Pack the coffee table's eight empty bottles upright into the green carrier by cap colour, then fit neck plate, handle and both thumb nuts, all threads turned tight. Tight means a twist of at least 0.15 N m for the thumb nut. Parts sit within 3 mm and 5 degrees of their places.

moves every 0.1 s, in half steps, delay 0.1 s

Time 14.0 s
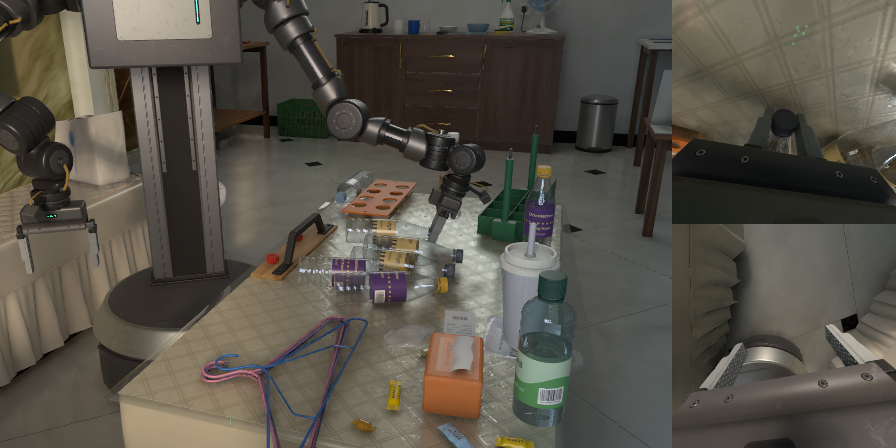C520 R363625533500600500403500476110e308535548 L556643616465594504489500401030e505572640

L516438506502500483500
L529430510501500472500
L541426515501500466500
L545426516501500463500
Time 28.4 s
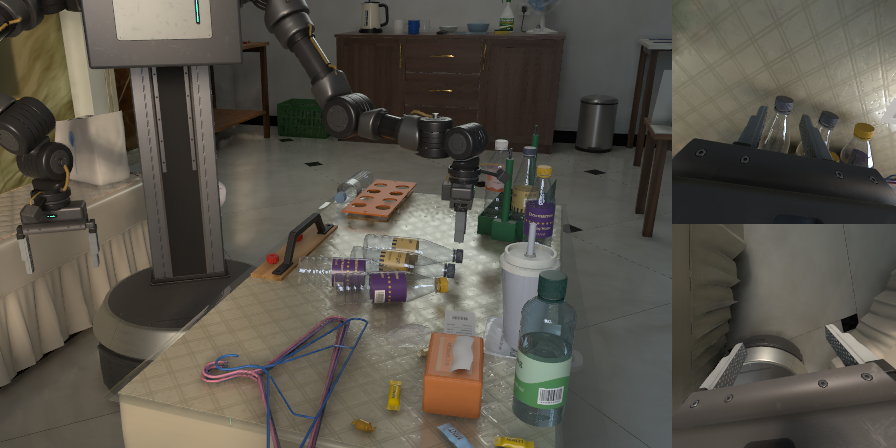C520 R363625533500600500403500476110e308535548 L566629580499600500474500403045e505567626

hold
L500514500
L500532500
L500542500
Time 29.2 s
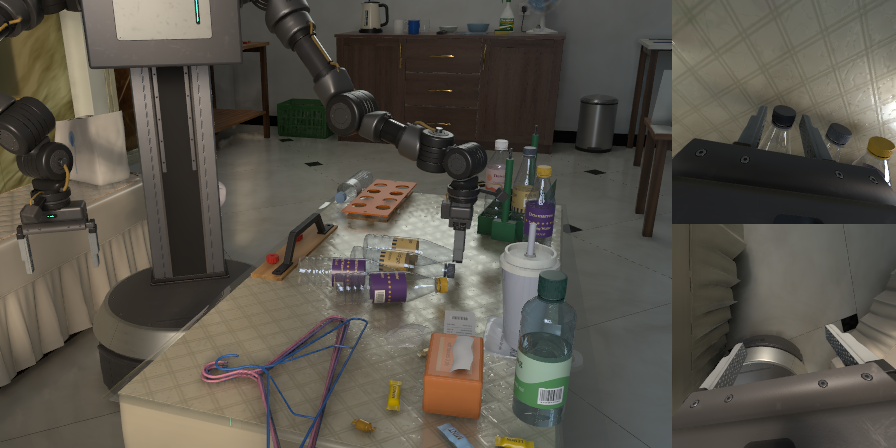C520 R363625533500600500403500476110e308535548 L567641580499600500474500403045e507565625

L499518499
L500508500
hold
hold
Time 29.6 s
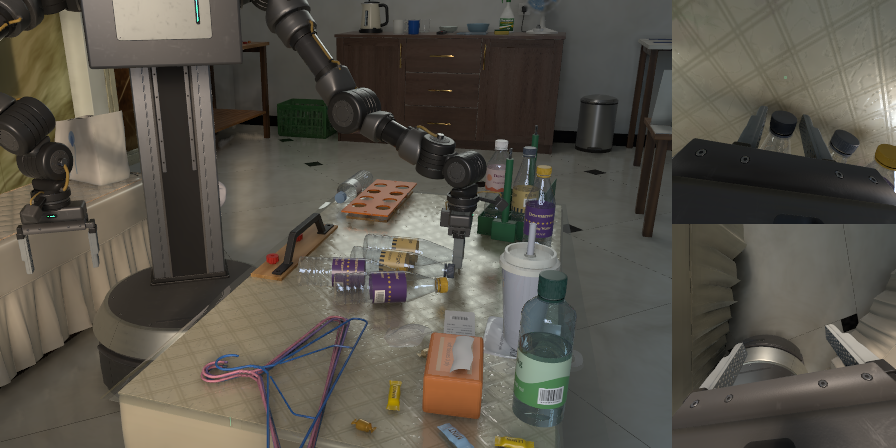C520 R363625533500600500403500476110e308535548 L566644580499600500474500403045e508564624

L500500500500500500482
hold
hold
hold
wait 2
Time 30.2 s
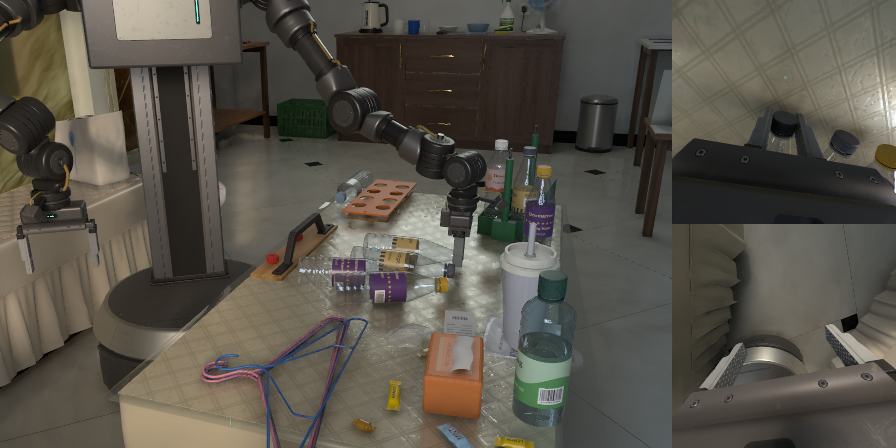C520 R363625533500600500403500476110e308535548 L566644580499600500474500403030e508564624

L500496500500500500497
L501478501500500497500
L503460503501500493500
L503446508499500486500
L504438517499502477500
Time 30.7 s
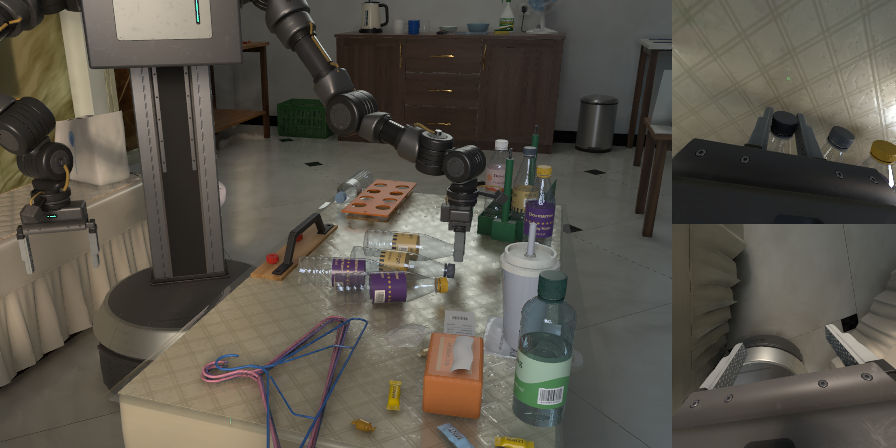C520 R363625533500600500403500476110e308535548 L567640580501600500474501403030e506566626

L509432532500502470500
L511430545498504466500
L512432559498506463500
L513434570498506463500
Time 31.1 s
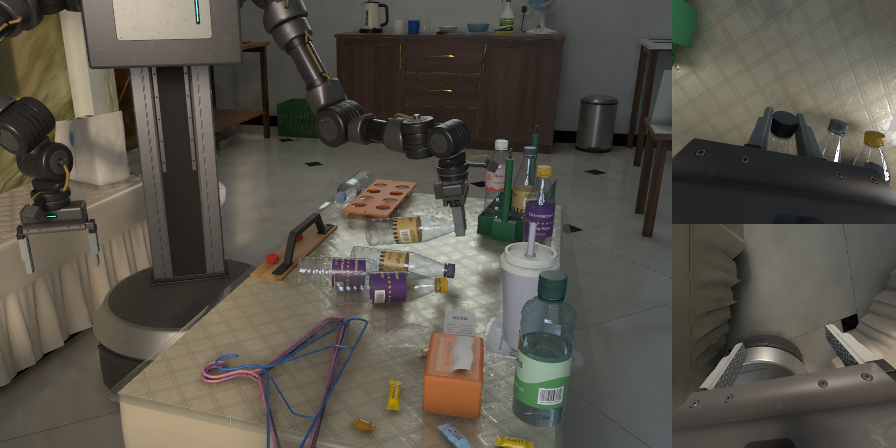C520 R363625533500600500403500476110e308535548 L569624587525597498472505404030e498577644

L516438578498506463500
L518440585498508463500
L522442589498508463500
L525444592495508463500
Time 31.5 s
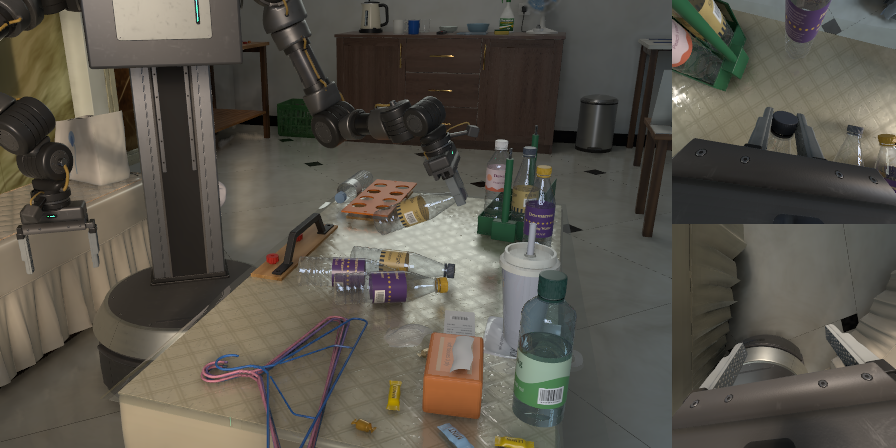C520 R363625533500600500403500476110e308535548 L572612602547588495470510405030e496579663

L527446593495510463500e494474634
L528446595498512463500e497462636
L531446592496514465500e489458627
L532448587494514465500e477458611
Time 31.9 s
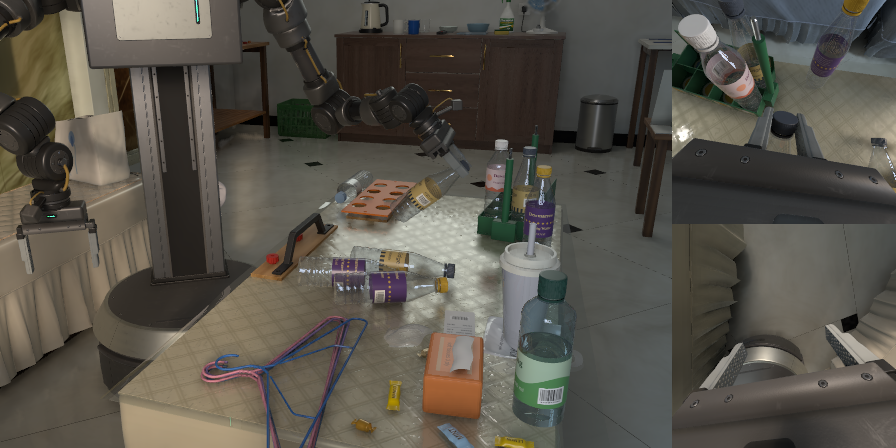C520 R363625533500600500403500476110e308535548 L578599624570570487466517408030e494572697

L538448584494516465500e472458598
L543448581492518466500e474456587
L549448575491518468500e479456575
L552448568490520469500
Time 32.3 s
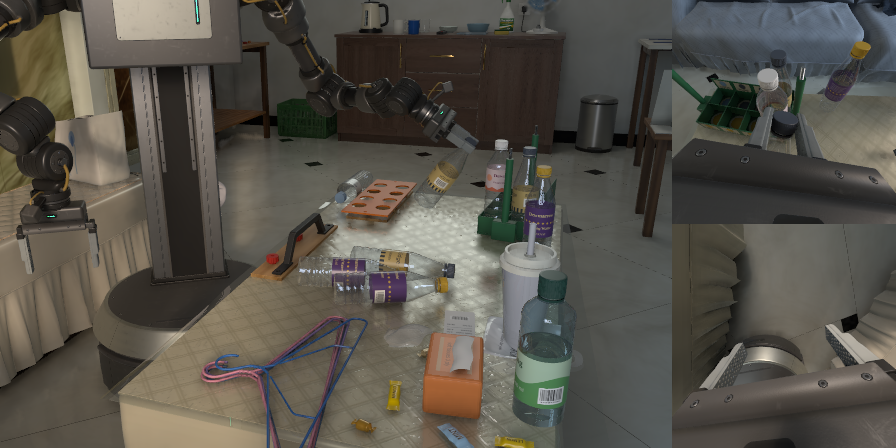C520 R363625533500600500403500476110e308535548 L585589639582553476460521411030e490565712

L557450553488522471500
L564454543486522474500
L568458528483522477500
L569464516479524481500
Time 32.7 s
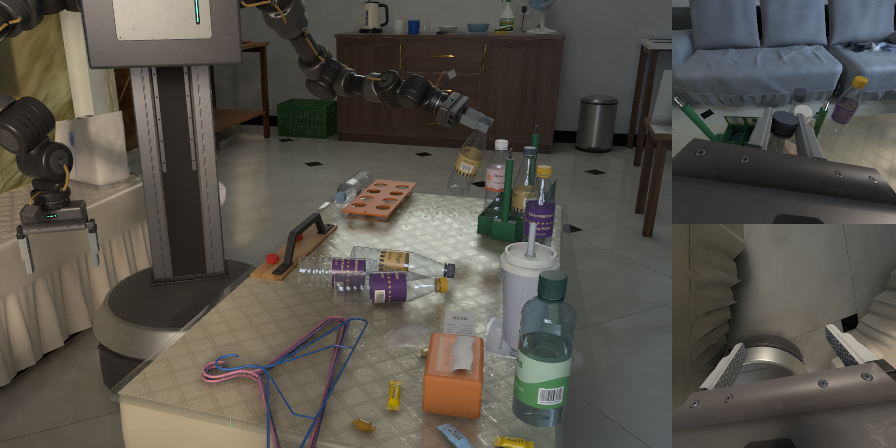C520 R363625533500600500403500476110e308535548 L600577652585530457450522416030e492555723

L574470501476526484500
L576480487474524487500
L575492476471522493500
L569502470470520498500
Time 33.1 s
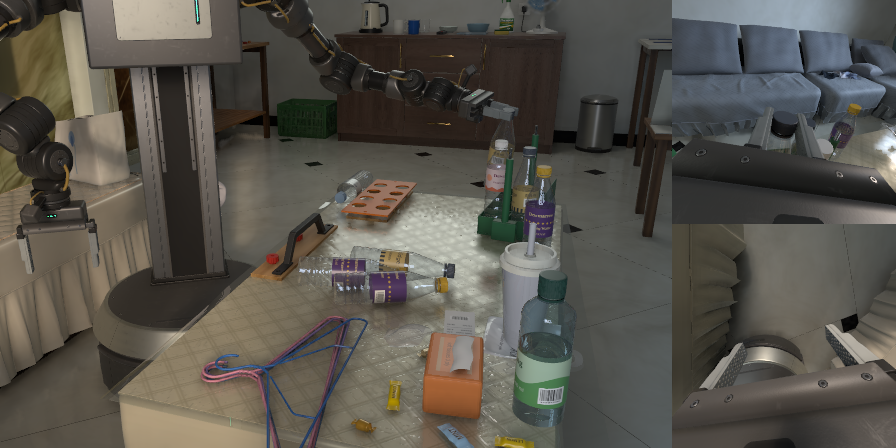C520 R363625533500600500403500476110e308535548 L616572652578511438437513423030e506553716

L554506475476514500500
L537508482483508501500
L518508489490504502500
L505502497
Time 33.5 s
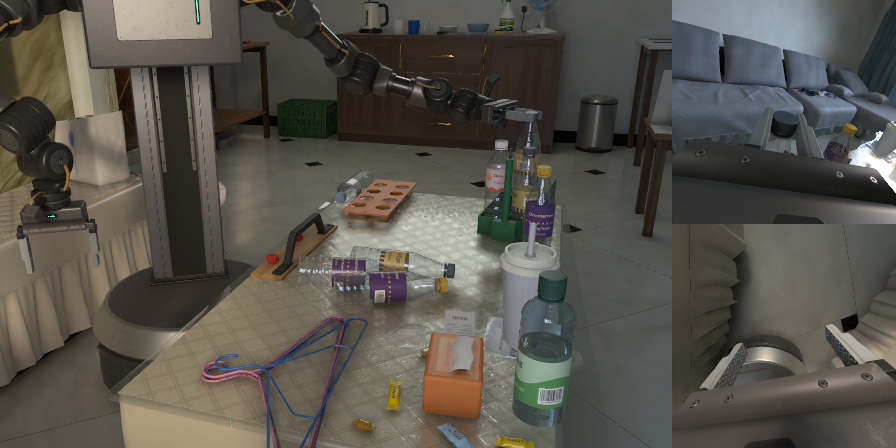C520 R363625533500600500403500476110e308535548 L626574647571501430430500429030e515553706

hold
hold
hold
hold
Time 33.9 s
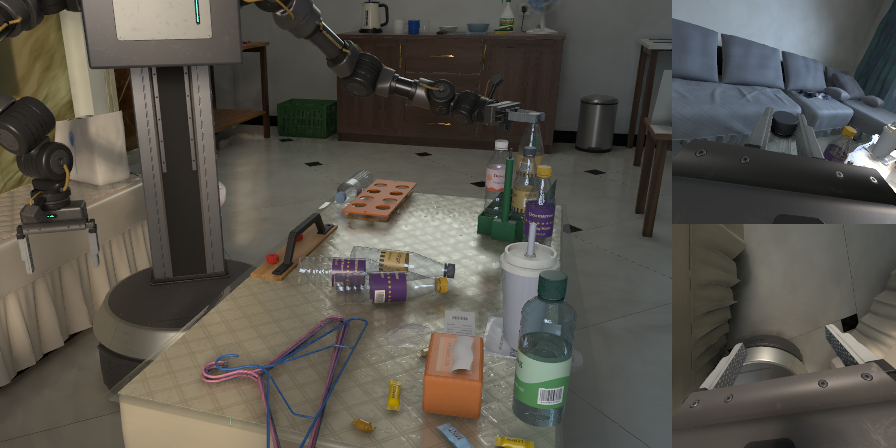C520 R363625533500600500403500476110e308535548 L626574646571500430430500429030e515553706

L505516491
L509534484499500499500
L508546485
L502550491
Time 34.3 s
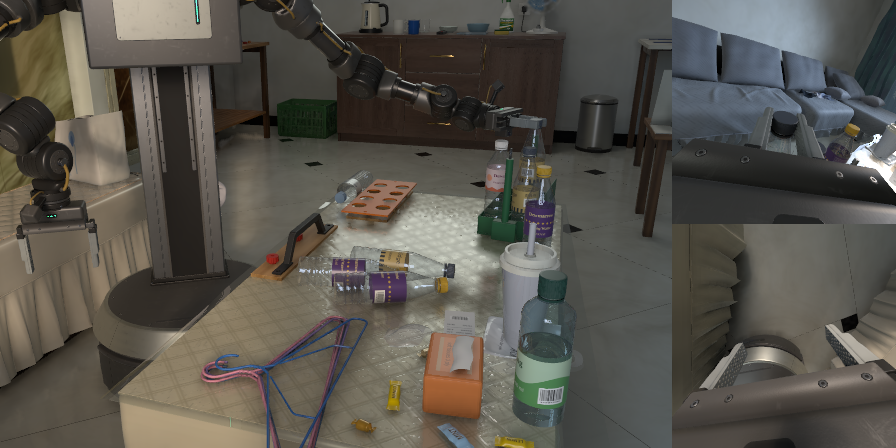C520 R363625533500600500403500476110e308535548 L628580644571499430430500429030e517555700

L500550497
L500548500
L500540500
L500526500
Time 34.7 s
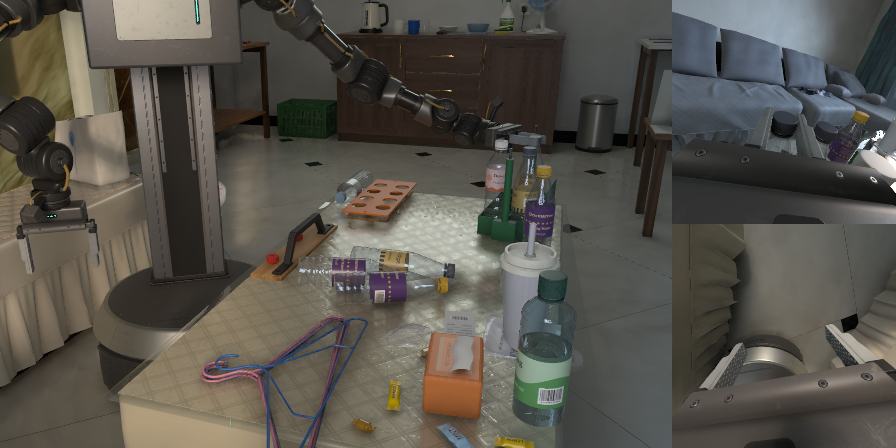C520 R363625533500600500403500476110e308535548 L628589644571499430430500429030e519556695

L500512500
hold
hold
L500500500500500500516
hold
